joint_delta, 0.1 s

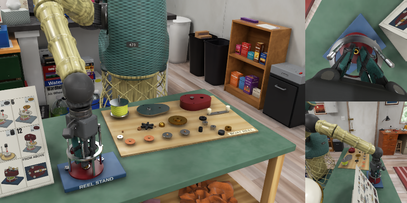R joints 113 10 31 64 -38 -60 64, 949 -126 66, 0 0 -100, -61 -79 0, 17. Torso joints 551. Camera 1755 49 631, -91 3 -42, 3 100 2

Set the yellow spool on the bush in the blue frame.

R527506513502499469502500
